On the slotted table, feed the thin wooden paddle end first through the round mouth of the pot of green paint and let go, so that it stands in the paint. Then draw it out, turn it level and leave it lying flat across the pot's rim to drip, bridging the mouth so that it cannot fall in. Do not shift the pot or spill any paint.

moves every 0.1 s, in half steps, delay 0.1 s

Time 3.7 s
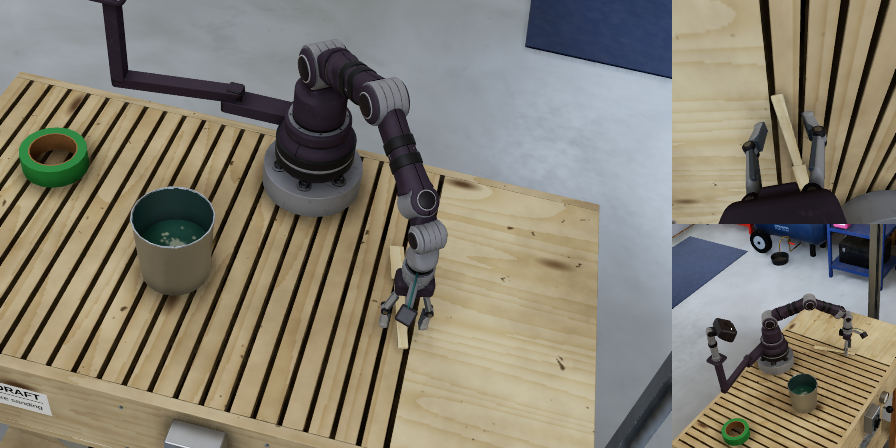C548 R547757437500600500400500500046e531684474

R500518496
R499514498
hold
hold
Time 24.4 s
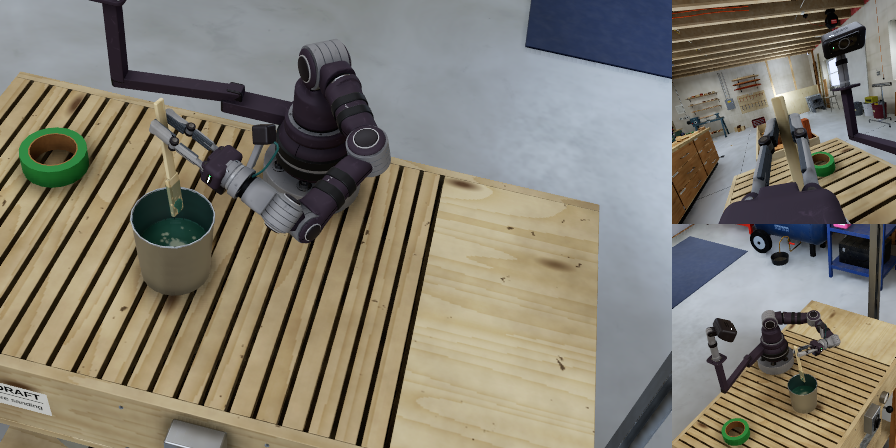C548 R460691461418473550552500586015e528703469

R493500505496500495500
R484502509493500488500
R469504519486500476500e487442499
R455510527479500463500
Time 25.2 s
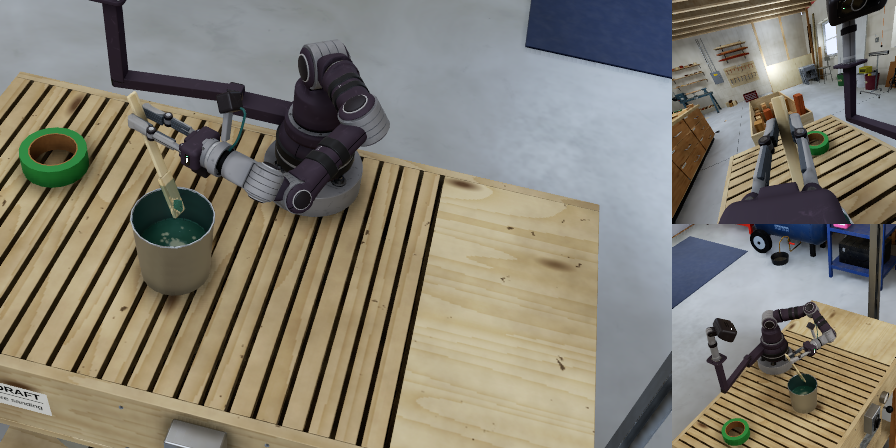C548 R451694467415502552552500585015e524687470

R443562534460498434500
R447570530460498434500
R455580527460500432500
R461586522460500432500
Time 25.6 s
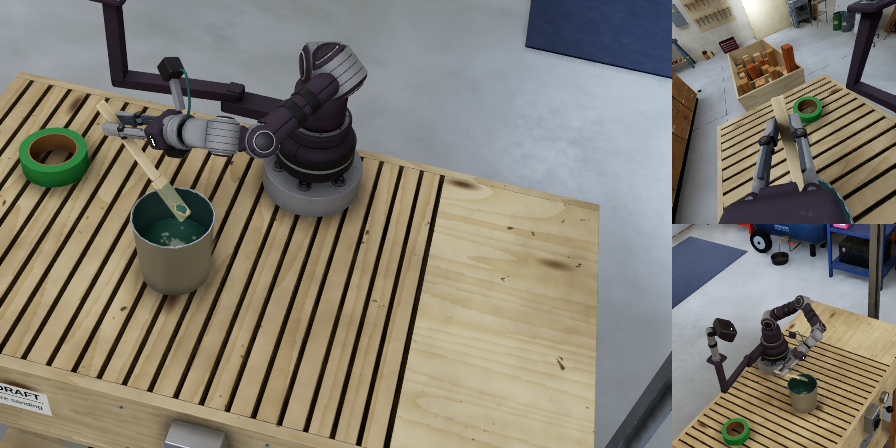C548 R441703473423544547552499585015e514673476

R469590519458500435500
R477594513459500437500
R495592504463500440500
R512584493467500444500
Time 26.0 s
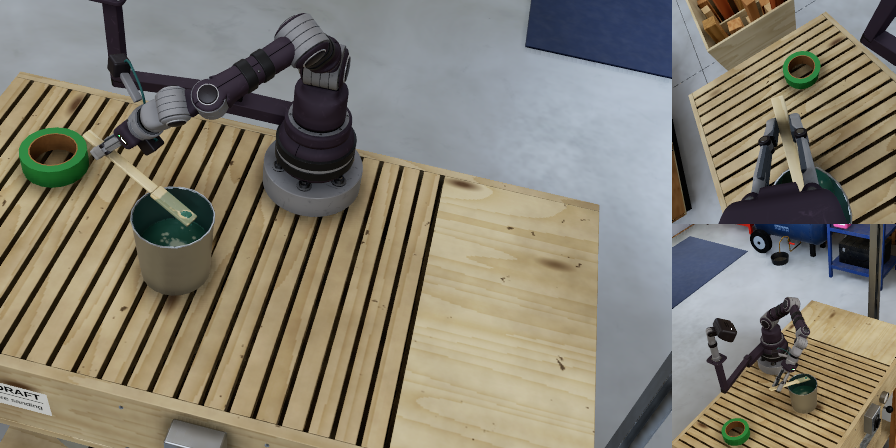C548 R435718476446577533552500585015e500668482

R534560482476500462500
R544536476
R539522478494500491500
R524516486
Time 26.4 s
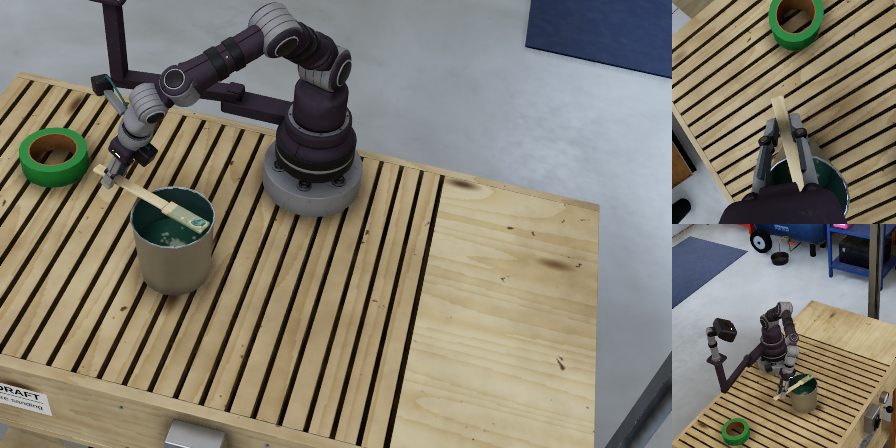C548 R439729474467592520552500585015e493668486

R512512493
hold
hold
hold
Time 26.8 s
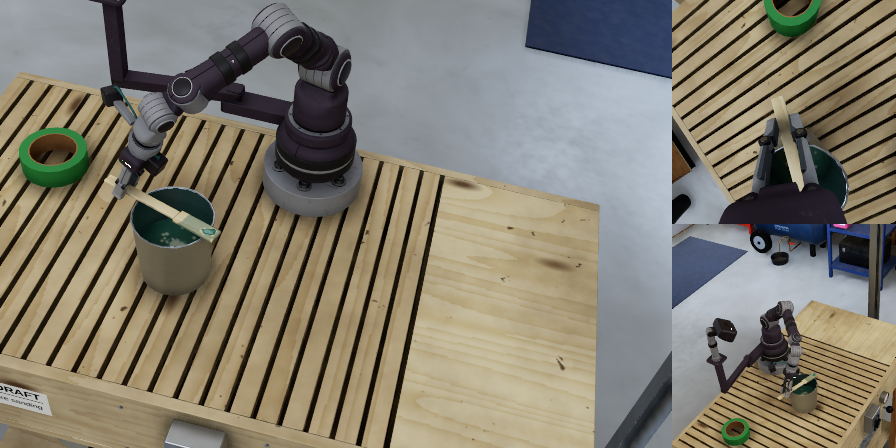C548 R442731472468593520552500585015e494668486

hold
hold
hold
hold
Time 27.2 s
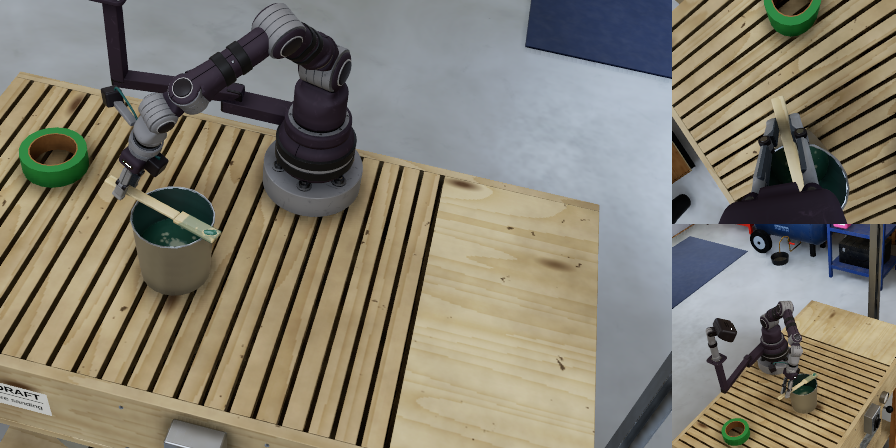C548 R442731472468593520552500585015e494668485

hold
hold
hold
R500500500500500500531
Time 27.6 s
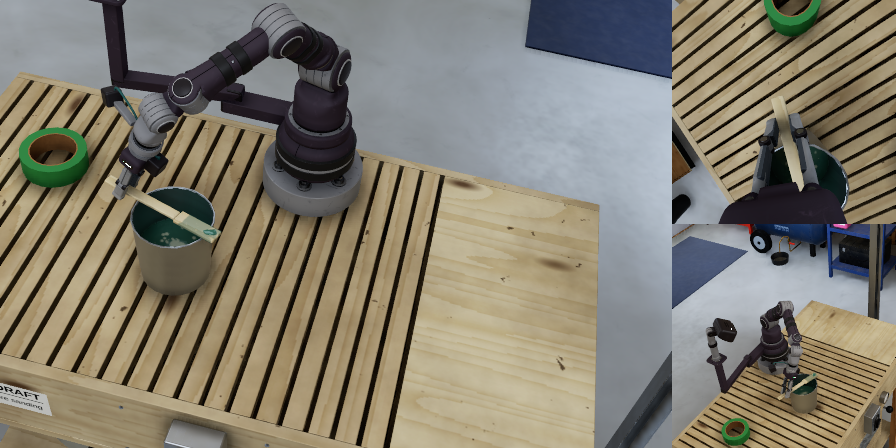C548 R442731472468593520552500585015e494668485

hold
hold
hold
hold
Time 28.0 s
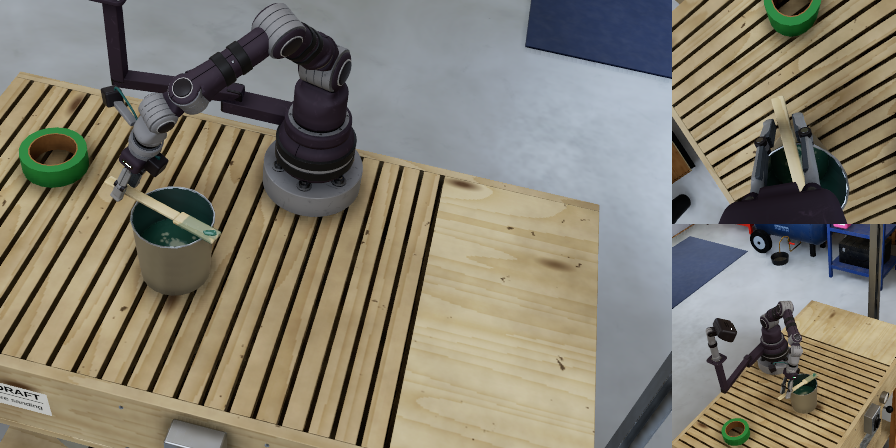C548 R442731472468593520552500585027e494668485

hold
hold
hold
R500500500500500500540
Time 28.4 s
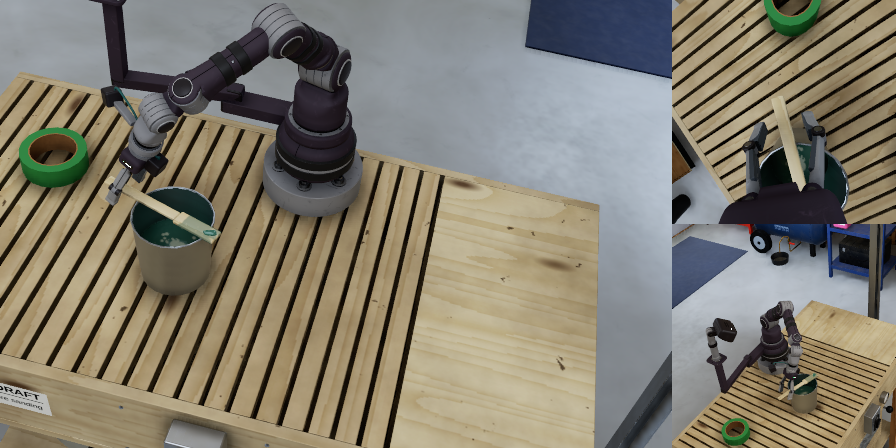C548 R442731472468593520552500585046e494668485

R500492500500500500540
R500478500500500500540
R503454503500500500540
R507432506500500500535
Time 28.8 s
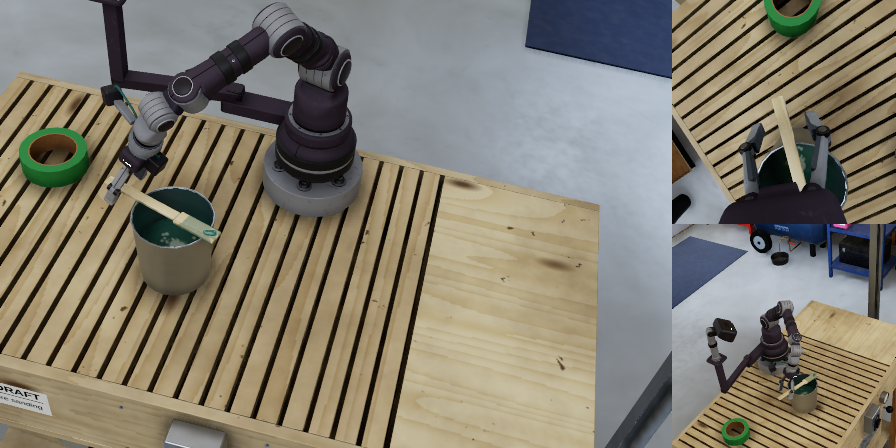C548 R442730472468593520552500585057e494667486

R515408509
R523392514
R531394518
R534406521
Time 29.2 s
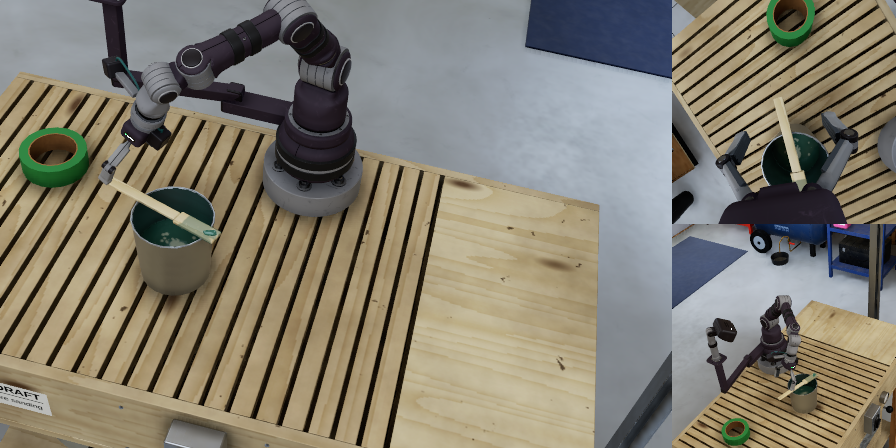C548 R444717473468593519552500585091e498663489

R528430517
R520454513
R512474508
R506488504500500500500
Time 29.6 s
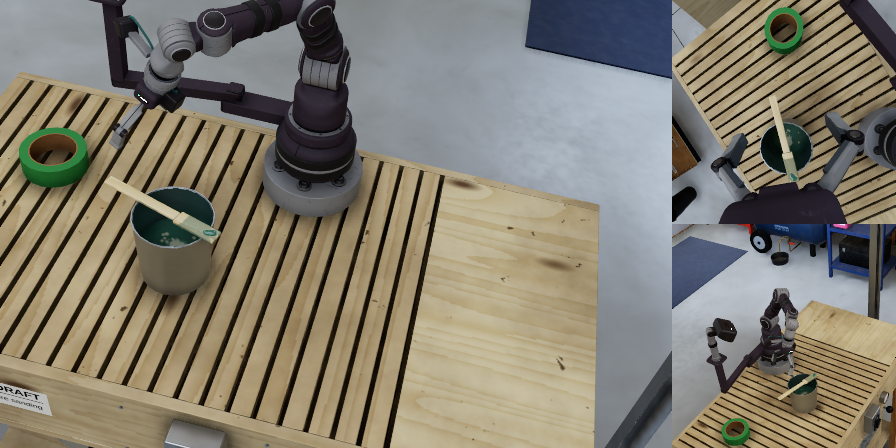C548 R449704476468593519552500585092e504660493

hold
hold
hold
hold
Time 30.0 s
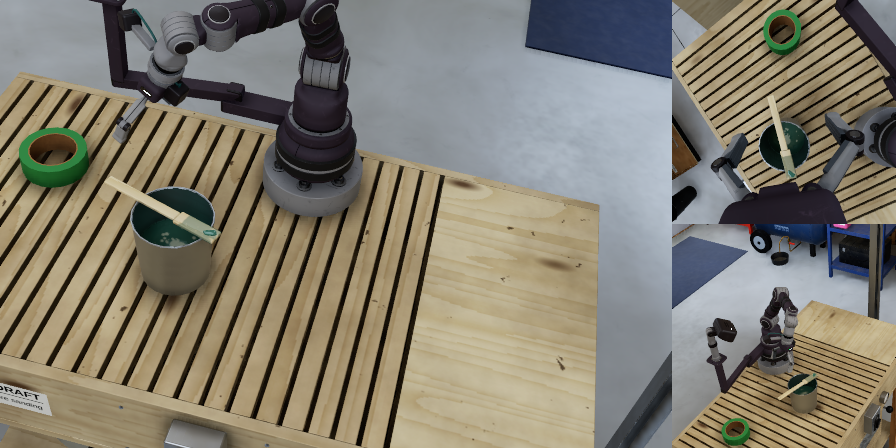C548 R449702476468593519552500585092e504659493

hold
hold
hold
hold
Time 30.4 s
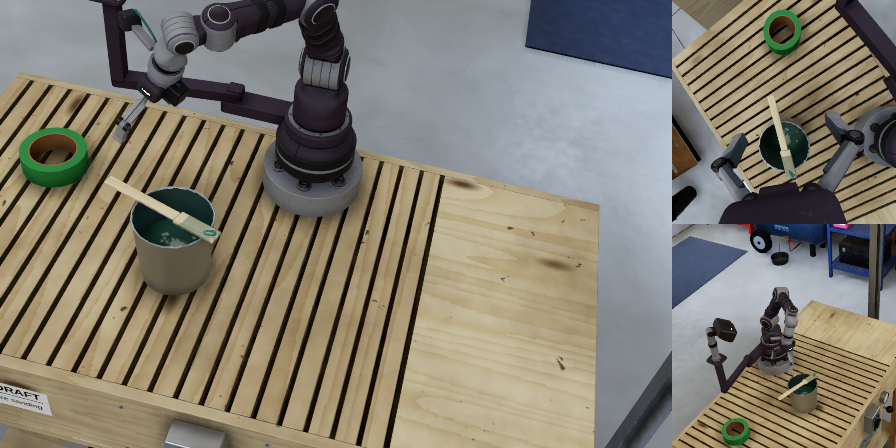C548 R449702476468593519552500585092e504659493

hold
hold
hold
hold
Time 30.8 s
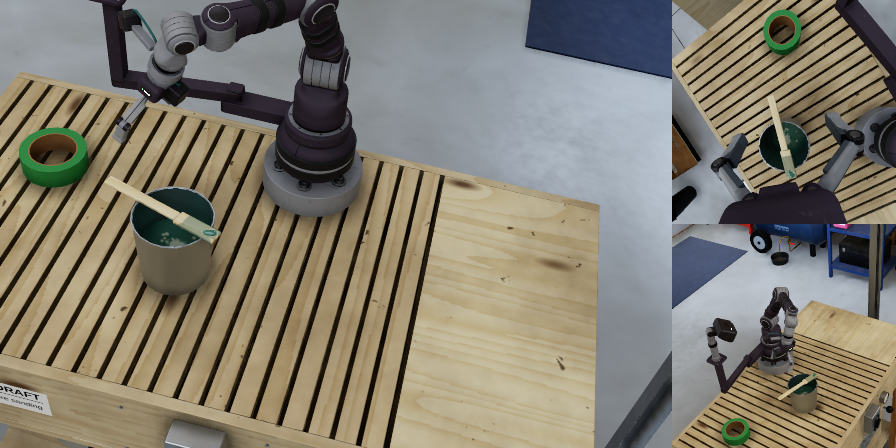C548 R449702476468593519552500585092e504659493

hold
hold
hold
hold
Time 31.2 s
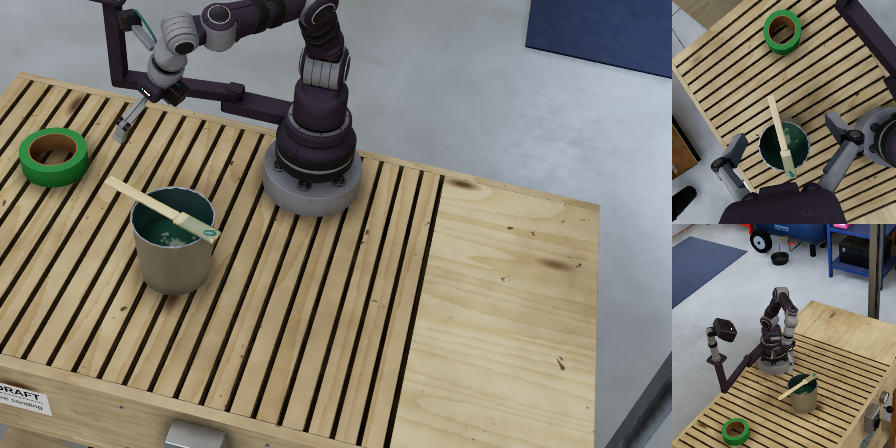C548 R449702476468593519552500585092e504659493

done
